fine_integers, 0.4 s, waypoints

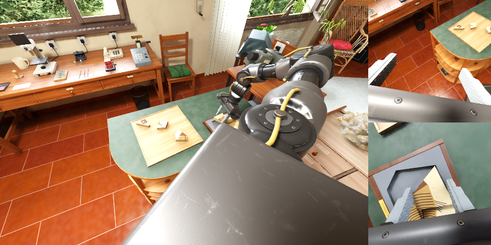R 284 -653 72, 19 28 -94, 81 -58 -1, 58. L 554 237 483, 45 -67 -60, -89 -34 -30, 110. Base. Head -52 49. Camera 98 -62 692, 41 -52 -75, -79 -62 0
28419,-65331,7189,-26181,-13467,-4532,5795,55424,23745,48335,20172,-16271,12481,11000,0,0,0,-9054,8551

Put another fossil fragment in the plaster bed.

28477,-65470,5526,-26192,-13470,-4539,4836,55439,23774,48327,20172,-16268,12485,11000,4,-1,0,-9034,8538
